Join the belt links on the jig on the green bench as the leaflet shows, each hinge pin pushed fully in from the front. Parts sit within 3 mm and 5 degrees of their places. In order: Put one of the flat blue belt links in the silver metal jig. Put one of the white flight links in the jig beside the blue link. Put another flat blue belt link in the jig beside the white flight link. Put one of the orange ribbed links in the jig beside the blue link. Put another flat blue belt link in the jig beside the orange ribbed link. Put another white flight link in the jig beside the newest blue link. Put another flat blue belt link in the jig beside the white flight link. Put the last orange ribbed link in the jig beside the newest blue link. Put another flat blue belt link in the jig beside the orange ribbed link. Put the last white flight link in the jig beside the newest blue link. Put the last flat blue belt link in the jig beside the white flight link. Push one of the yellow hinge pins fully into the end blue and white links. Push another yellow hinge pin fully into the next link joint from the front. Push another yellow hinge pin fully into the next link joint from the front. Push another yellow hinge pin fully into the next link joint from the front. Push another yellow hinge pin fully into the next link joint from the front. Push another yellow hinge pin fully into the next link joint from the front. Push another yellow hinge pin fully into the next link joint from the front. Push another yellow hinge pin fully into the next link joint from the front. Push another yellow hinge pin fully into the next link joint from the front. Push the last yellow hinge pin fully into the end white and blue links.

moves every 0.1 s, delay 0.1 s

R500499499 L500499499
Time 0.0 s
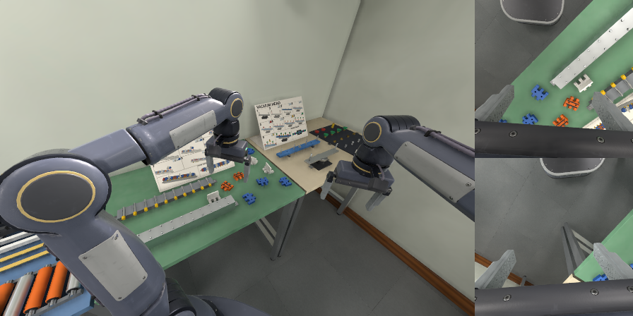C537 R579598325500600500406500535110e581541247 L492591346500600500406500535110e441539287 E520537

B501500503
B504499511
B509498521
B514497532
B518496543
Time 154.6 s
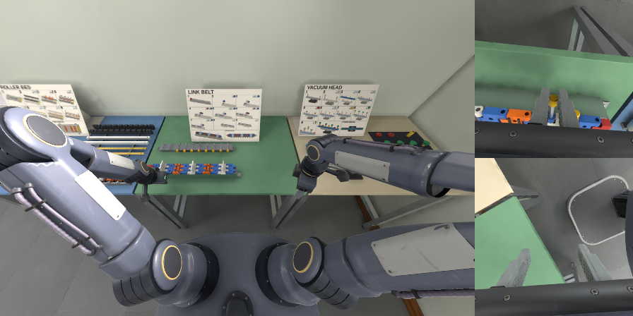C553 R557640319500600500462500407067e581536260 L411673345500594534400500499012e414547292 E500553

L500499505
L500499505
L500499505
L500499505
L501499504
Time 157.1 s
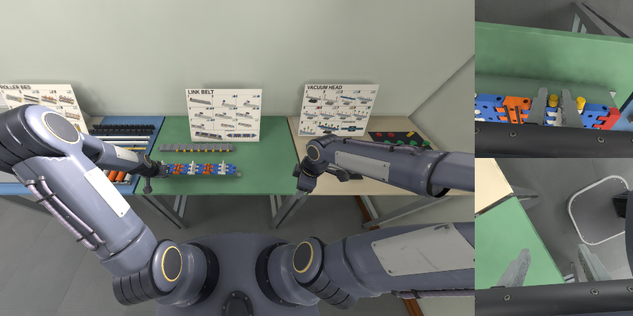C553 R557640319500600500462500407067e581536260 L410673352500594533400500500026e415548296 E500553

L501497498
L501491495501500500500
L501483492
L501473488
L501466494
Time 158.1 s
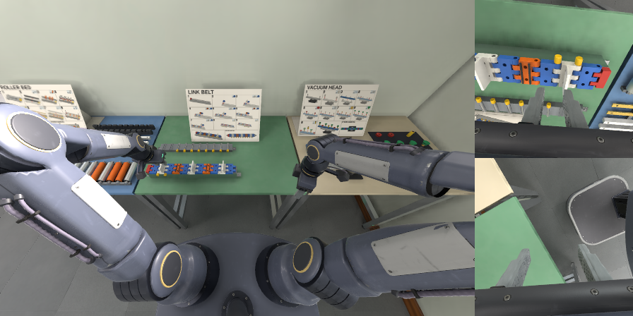C553 R557640319500600500462500407067e581536260 L411653364500594534400500500026e421543292 E500553

L502514555
L501521551501501501500
L501527546
L501533537501500500500
L501533526
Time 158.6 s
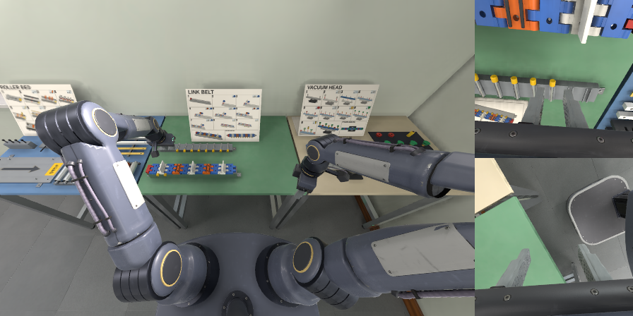C553 R557640318500600500462500407067e581536259 L413664392500594533400500502026e423560314 E500553

L499527513
L499518504
L500508500
hold
hold
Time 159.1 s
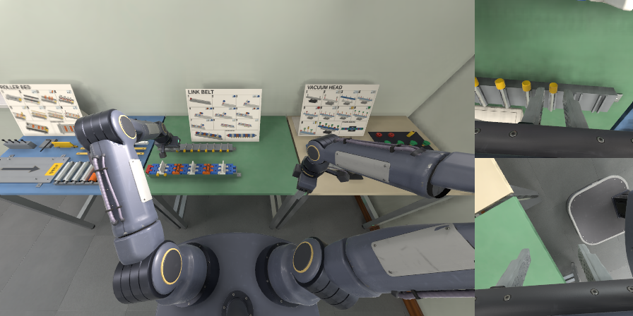C553 R557640318500600500462500407067e581536259 L413675397500594534400500501026e423567319 E500553

hold
L500503499
L499507499
L499510499
L500512499500499500500
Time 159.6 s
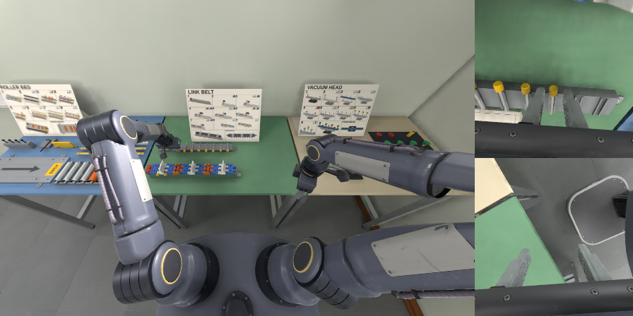C553 R557640318500600500462500407067e581536260 L413677397500594534400500501026e422569320 E500553

L500511499
L500507499
L500503499
hold
hold
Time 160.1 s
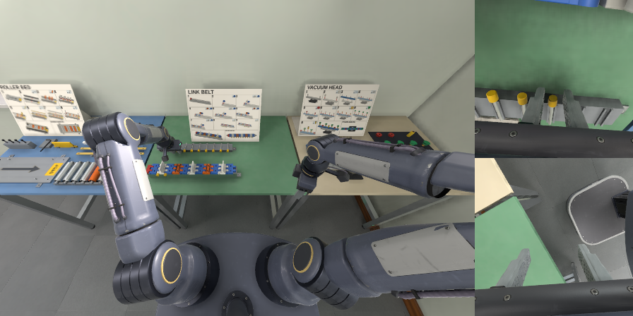C553 R557640318500600500462500407067e581536259 L413681397500594534400500500026e422571322 E500553

L500499499501500500474
hold
hold
hold
hold
hold
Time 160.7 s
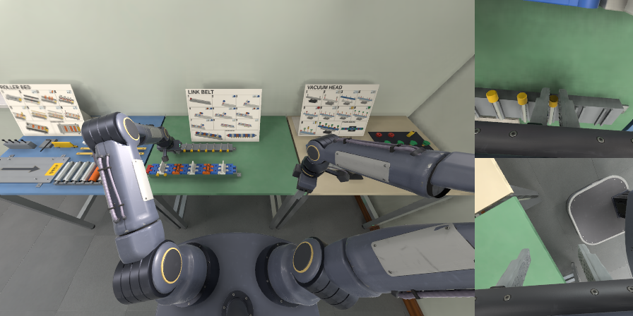C553 R557640318500600500462500407067e581536259 L413681397500594535400500500012e422571322 E500553

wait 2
L500490499
L500480498
L502468490
L503463478
L504467464
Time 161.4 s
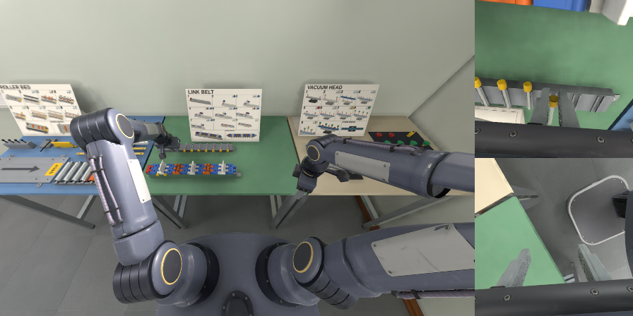C553 R557640318500600500462500407067e581536259 L413669393500594535400500500012e423562315 E500553

L505477451
L507487444499500500500
L507494444
L507498443
L507499443
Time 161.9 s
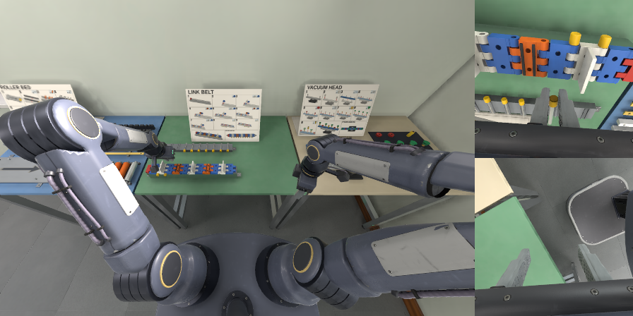C553 R557640319500600500462500407067e581536260 L416663365500594535400500500012e423546297 E500553

L507500443499499500500
L506502442
L507505443
L506509449
L504517471500500500500
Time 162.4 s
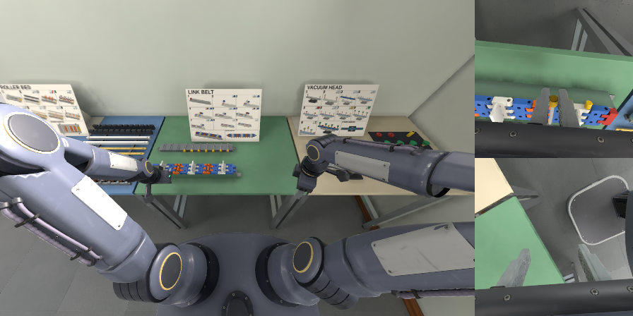C553 R557640319500600500462500407067e581536260 L419665335500594534400500499012e422539282 E500553

L501523494
L500519508
L500510512
L501503508
hold
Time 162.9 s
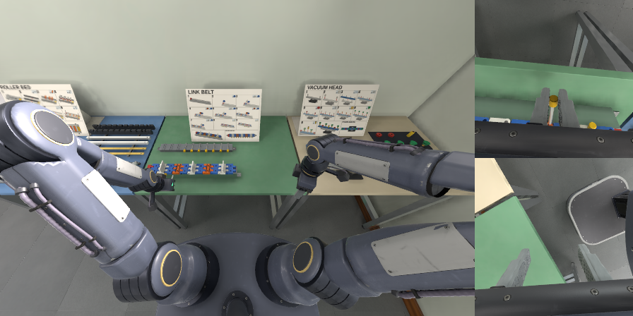C553 R557640319500600500462500407067e581536260 L420673337500594534400500499012e420544291 E500553

hold
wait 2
L500499501
L500499503500499500500
L501500504
L501500505
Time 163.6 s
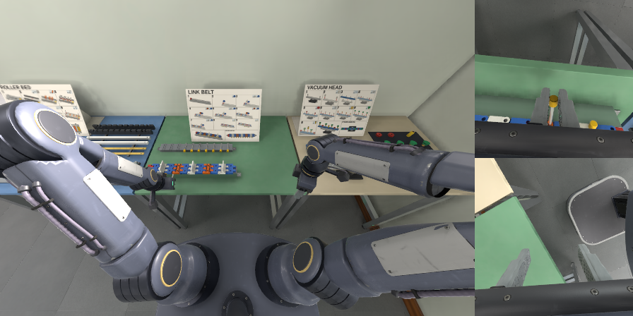C553 R557640319500600500462500407067e581536260 L420673338499594534400500498012e421544292 E500553

L500499505
L500499505
L500499504
L500499505
L500499505
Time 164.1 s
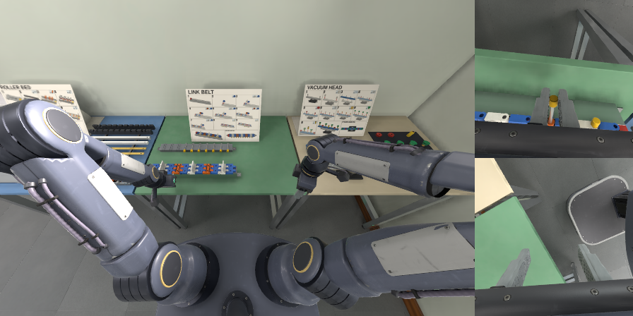C553 R557640319500600500462500407067e581536260 L420673341499594534400500498012e421544294 E500553

L500500505
L500500505
L500499505
L500499505
L500499505
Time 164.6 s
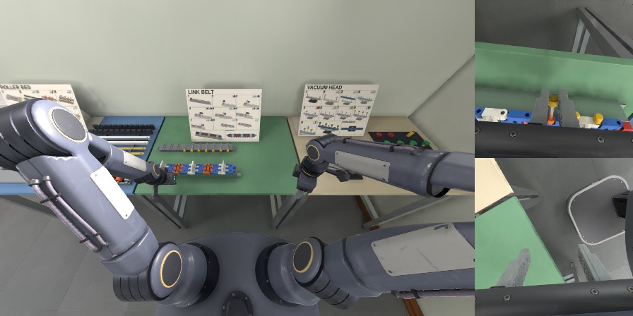C553 R557640319500600500462500407067e581536260 L420673345499594534400500498012e422545295 E500553

L500499505
L500499505
L500499505
L500499505
L500500505
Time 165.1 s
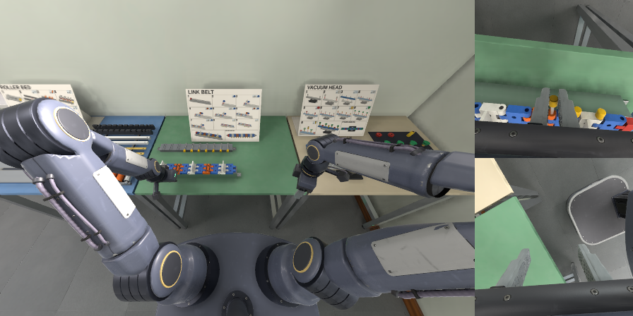C553 R557640319500600500462500407067e581536260 L420673347499594534400500498012e422546297 E500553

L500500505
L500499505
L500499504
L500499504
L500499505
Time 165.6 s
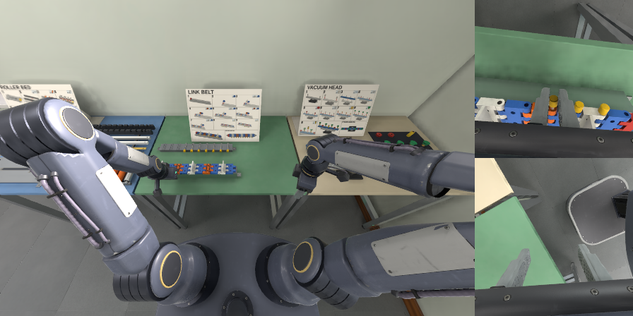C553 R557640319500600500462500407067e581536260 L420673350499594534400500498012e423546298 E500553

L500499505
L500499505
hold
hold
hold
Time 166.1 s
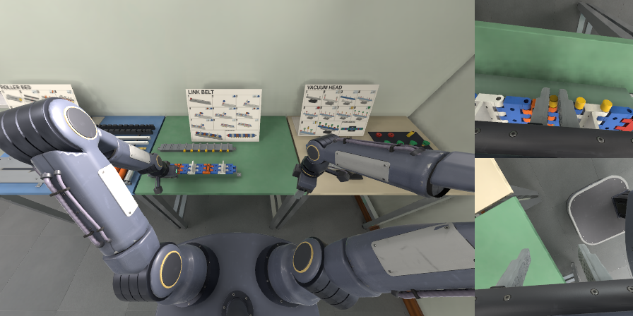C553 R557640319500600500462500407067e581536260 L420673352499594533400500499012e423547299 E500553

L500499499500500500500
hold
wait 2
L500500500500500500514
hold
hold
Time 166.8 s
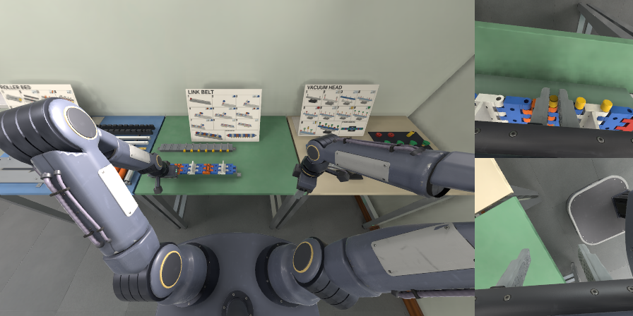C553 R557640319500600500462500407067e581536260 L420673352499594533400500499012e423547299 E500553

hold
hold
hold
L500497498501500500500
L500491496
L501482495
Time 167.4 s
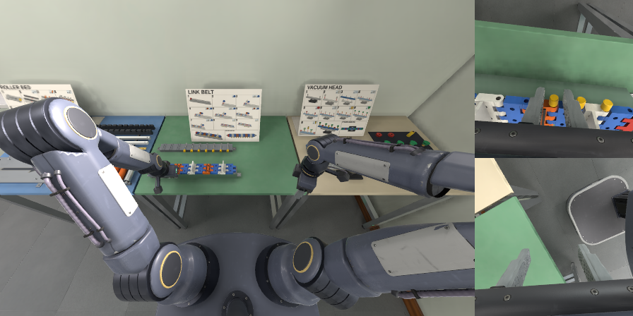C553 R557640319500600500462500407067e581536260 L420672352499594534400500499026e423546297 E500553

L502472498
L502468510
L503473531501501500500
L503485548500501500500
L503496556500501500500
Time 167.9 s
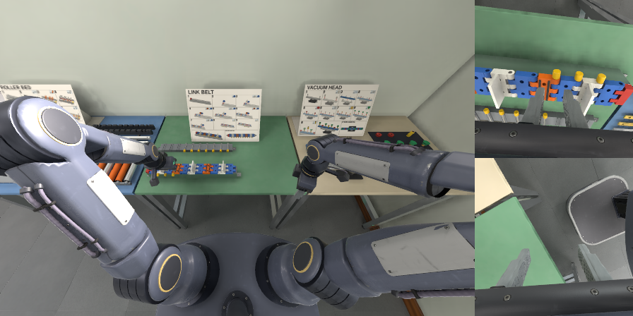C553 R557640319500600500462500407067e581536260 L421659360500594534400500499026e426543294 E500553

L503505558500501500500
L502513555
L502519552501501500500
L502525545
L501527532
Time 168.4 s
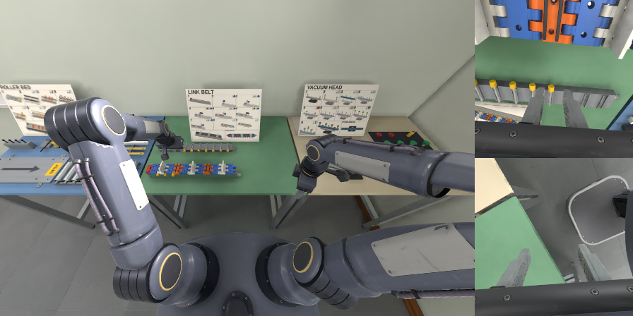C553 R557640318500600500462500407067e581536260 L423665390500594534400500501026e429558315 E500553

L500524518
L500518507
L500509501
hold
hold
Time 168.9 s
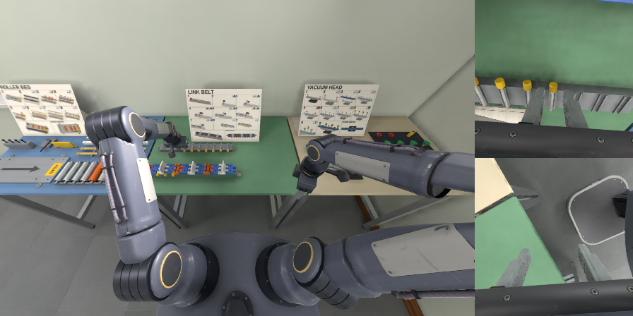C553 R557640318500600500462500407067e581536259 L423675397500594534400500501026e429566320 E500553

L500502499
L500506499
L500510499
L500512499
L500510499
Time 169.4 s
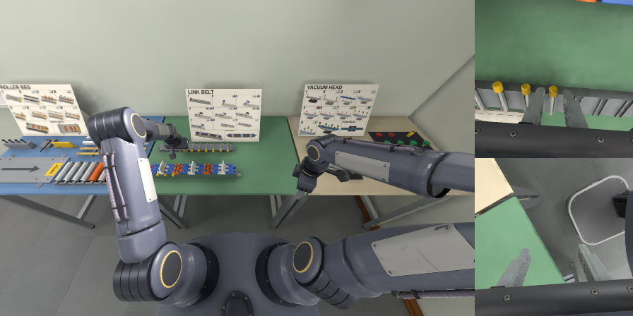C553 R557640318500600500462500407067e581536260 L423678397500594534400500501026e429568322 E500553

L500507499
L500503499
hold
hold
L500499499500500500474
hold
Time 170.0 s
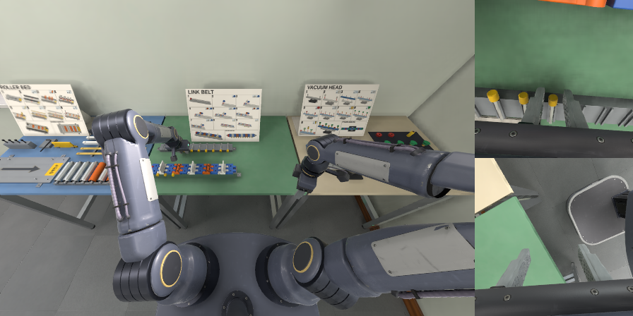C553 R557640318500600500462500407067e581536259 L423681397500594534400500501026e429569323 E500553

hold
hold
hold
hold
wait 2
L500490499
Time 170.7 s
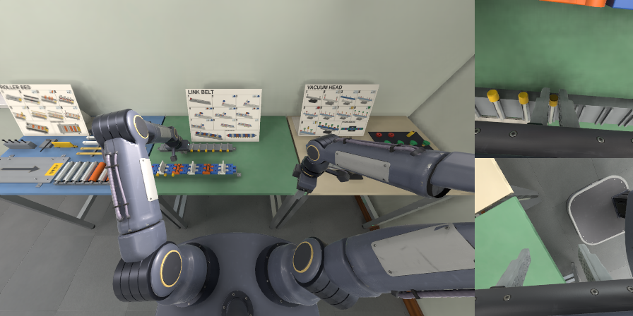C553 R557640318500600500462500407067e581536259 L423681397500594534400500501012e429569323 E500553

L500480497
L501468489
L502463478
L504467464
L505476452
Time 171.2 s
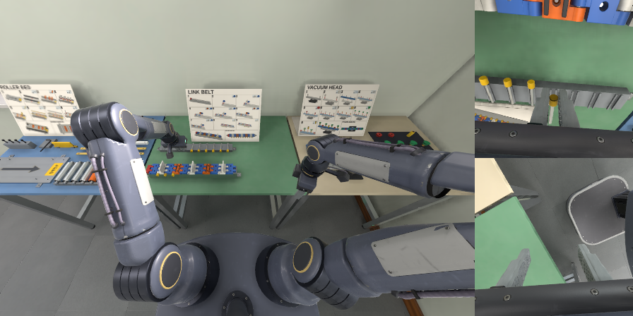C553 R557640318500600500462500407067e581536259 L424666388500594535400500501012e429556312 E500553

L506487445499499500500
L505494443
L506498442
L506499442
L506500443
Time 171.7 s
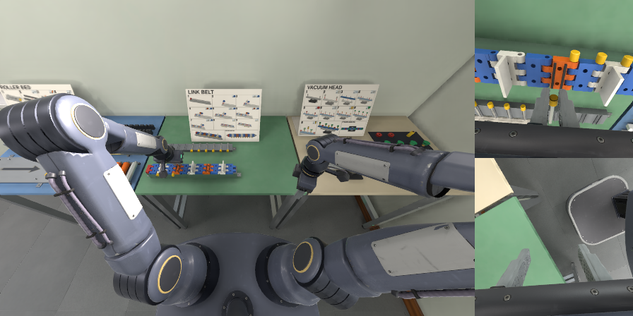C553 R557640319500600500462500407067e581536260 L427662359500594534400500500012e429542295 E500553

L506502442
L506505443
L505509450
L503517471
L501523493
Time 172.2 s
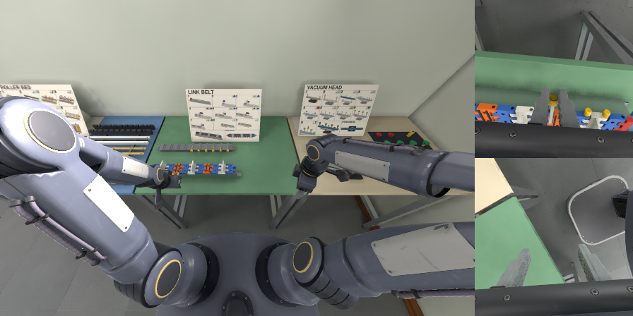C553 R557640319500600500462500407067e581536261 L429667333500594534400500500012e429538287 E500553

L500519508
L500510512
L500503508
hold
hold
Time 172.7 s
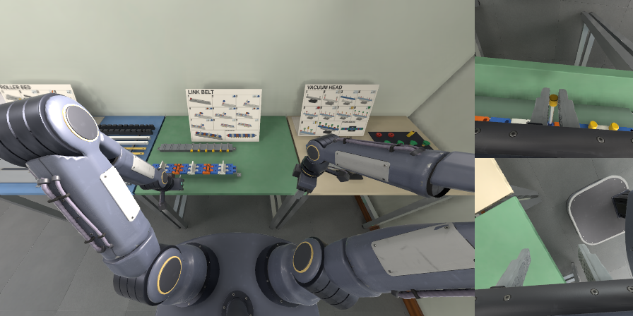C553 R557640319500600500462500407067e581536260 L429672337500594534400500500012e429542294 E500553

hold
hold
L500499501
L500499503501499500500
L500500505
L500500505
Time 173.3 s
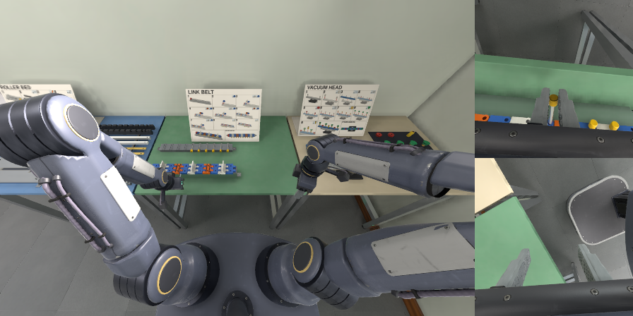C553 R557640319500600500462500407067e581536260 L429672338500594535400500499012e429543295 E500553

L500499505
L500499505
L500499505
L500500504
L500500504
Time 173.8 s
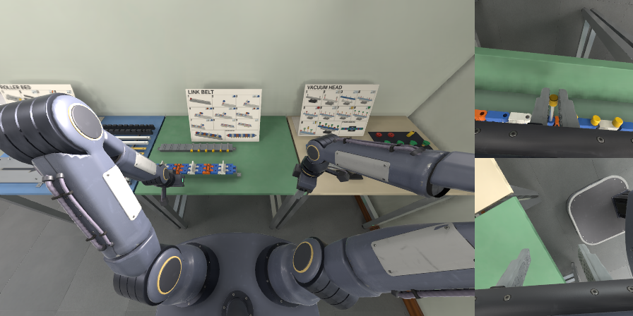C553 R557640319500600500462500407067e581536260 L429672341500594534400500499012e429543296 E500553

L500499505
L500499505
L500499505
L500499505
L500499505
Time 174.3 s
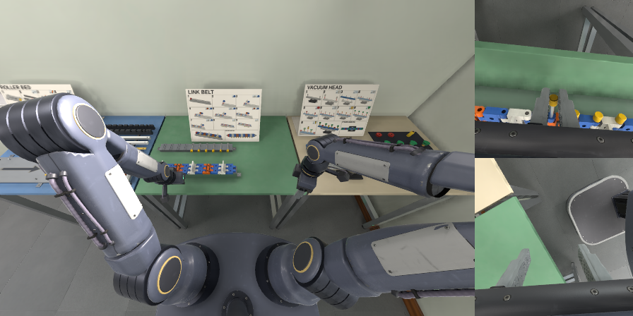C553 R557640319500600500462500407067e581536260 L430672344500594534400500499012e430544297 E500553

L500499505
L499499505
L500499505
L500500505
L500500505
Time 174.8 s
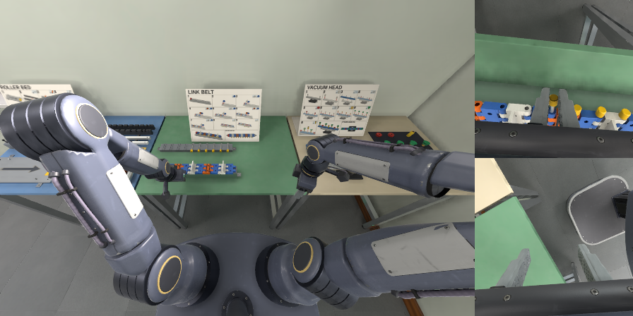C553 R557640319500600500462500407067e581536260 L430672348500594534400500499012e430544299 E500553

L499499504
L499499504
L500499505
L500499505
L500499505
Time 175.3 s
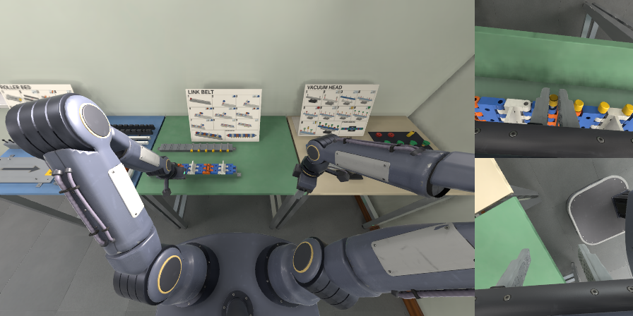C553 R557640319500600500462500407067e581536260 L429672351500594534400500499012e430545300 E500553

L500499505
L500499505
hold
hold
hold
L500499499500500500500
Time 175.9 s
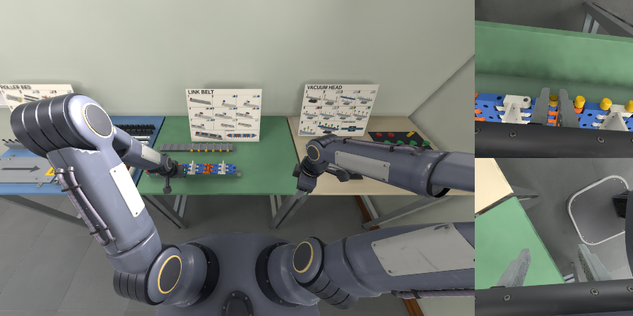C553 R557640319500600500462500407067e581536260 L430672352500594534400500499012e430546301 E500553

hold
hold
hold
L500500500500500500514
hold
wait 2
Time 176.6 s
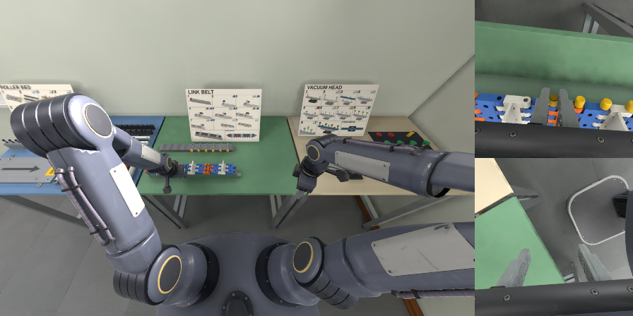C553 R557640319500600500462500407067e581536260 L429672352500594533400500499012e430546300 E500553

hold
L500499498
L500497497501500500500
L500491496
L500484496
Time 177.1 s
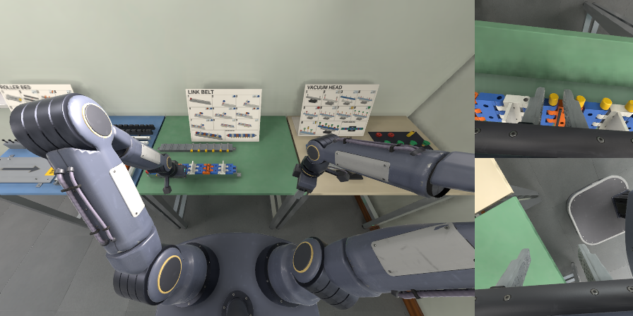C553 R557640319500600500462500407067e581536260 L429672352500594534400500499026e430545299 E500553

L501474498
L502471509
L503478530
L504488548500501500500
L504500555
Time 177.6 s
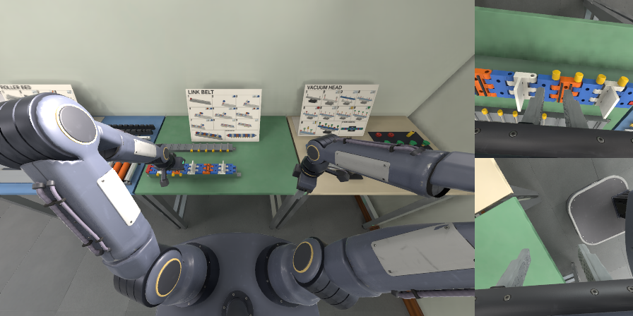C553 R557640319500600500462500407067e581536260 L431660360500594534400500500026e432542296 E500553

L504508554
L503513555
L503517550
L503522544
L502523534501501500500
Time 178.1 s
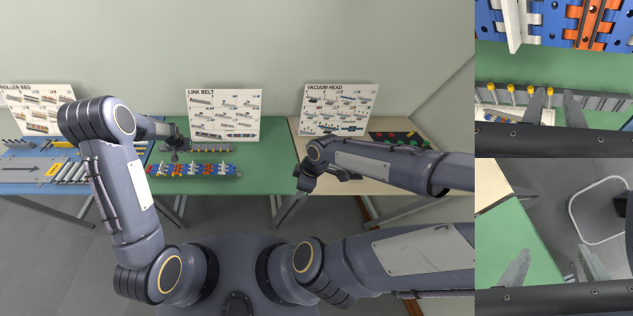C553 R557640318500600500462500407067e581536260 L433666389500594534400500500026e435557315 E500553

L500521521
L500514509
L500506502
L500501500
hold
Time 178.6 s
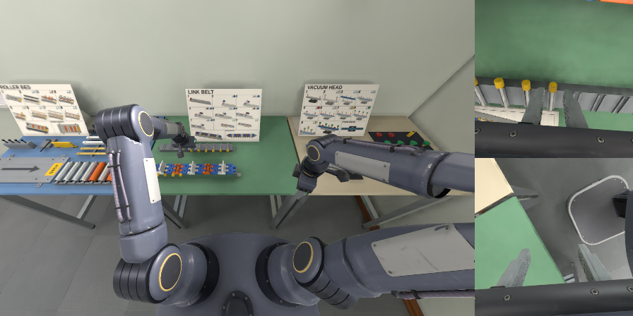C553 R557640318500600500462500407067e581536259 L433674397501594534400500501026e435564321 E500553

hold
L500502499
L500506499
L500511499
L501513498
L500511499
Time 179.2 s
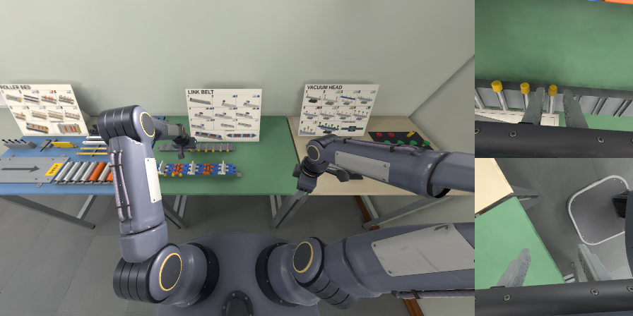C553 R557640318500600500462500407067e581536260 L433678397501594534400500501026e435567323 E500553

L500507499
L500503499
hold
hold
L500499499500500500474
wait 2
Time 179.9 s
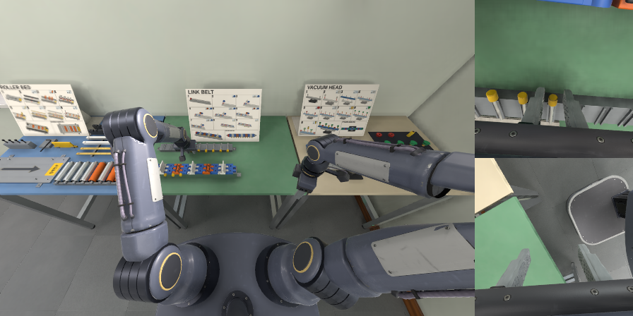C553 R557640318500600500462500407067e581536259 L433681397501594534400500501026e435568324 E500553

hold
hold
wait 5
L499499499
L498499499
hold
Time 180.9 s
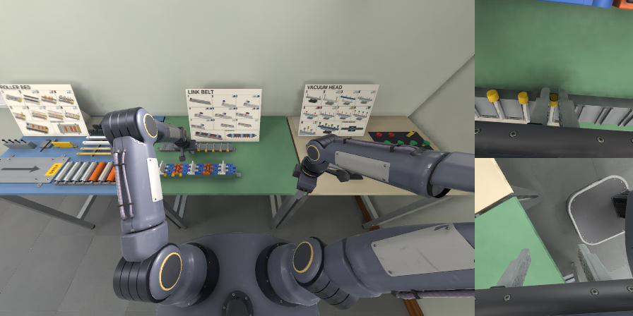C553 R557640318500600500462500407067e581536259 L433681397501594534400500501012e434568324 E500553

hold
L499490499
L499479498
L500464492
L501456484
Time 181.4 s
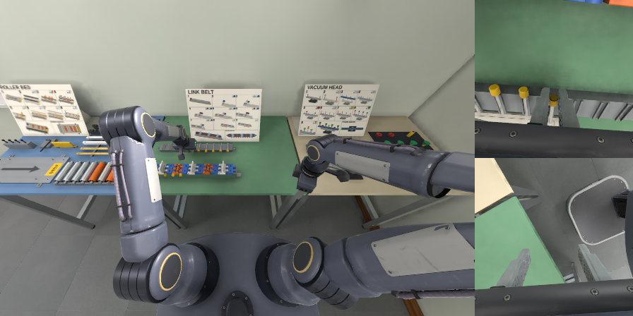C553 R557640318500600500462500407067e581536259 L433675397501594534400500501012e435563319 E500553

L503457470500499500500
L505466457
L505478447
L505488442499500500500
L506495441
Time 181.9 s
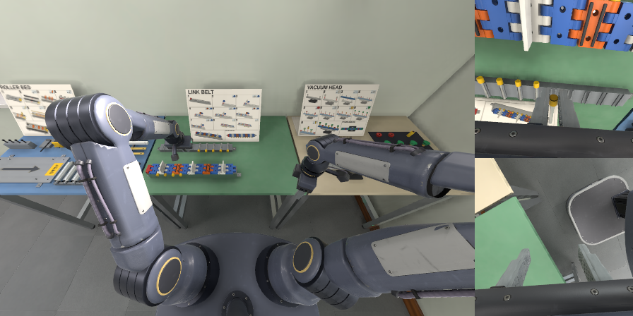C553 R557640318500600500462500407067e581536260 L435657376500594535400500500012e435544300 E500553

L506499442
L506502441499499500500
L505505441
L505512444
L505520449
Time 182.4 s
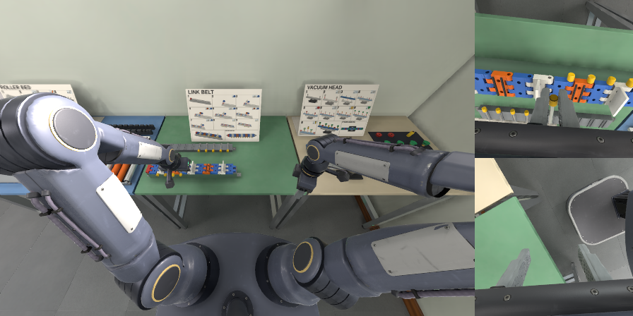C553 R557640319500600500462500407067e581536260 L438659345500594534400500499012e436536284 E500553

L503528468
L501532487
L500523503
L500512510
L500504508
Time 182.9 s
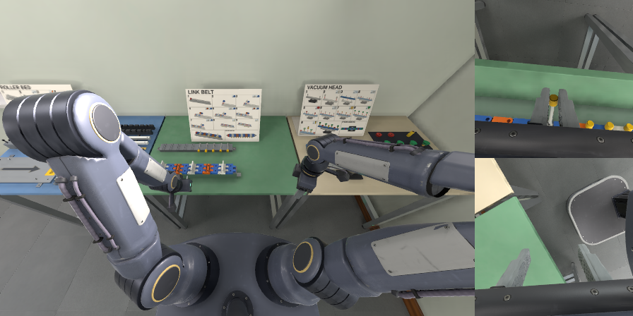C553 R557640319500600500462500407067e581536260 L439672335500594534400500499012e440541296 E500553

hold
hold
hold
L500499500
L501499502
L501499504500499500500
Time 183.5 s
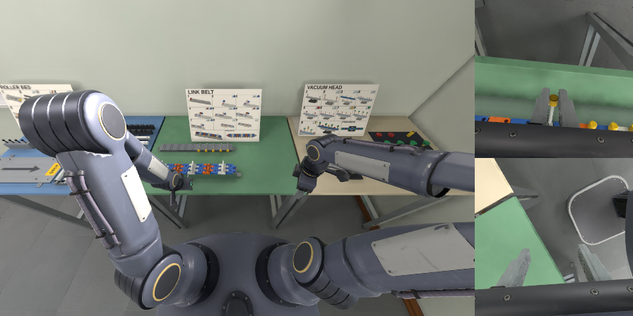C553 R557640319500600500462500407067e581536260 L439672337500594534400500499012e440542297 E500553

L501499505
L500500505
L500500504
L500499504
L500499505
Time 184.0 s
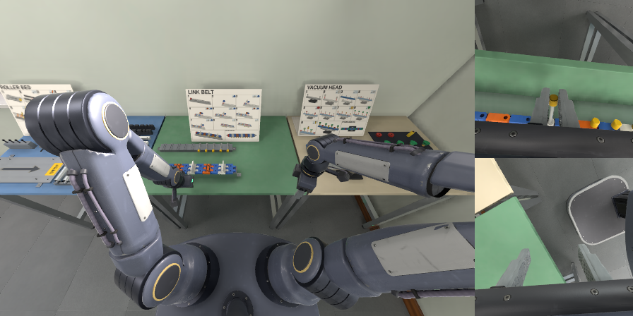C553 R557640319500600500462500407067e581536260 L439672340500594533400500499012e440542298 E500553

L499500505
L499500505
L500499505
L500499504
L500499505
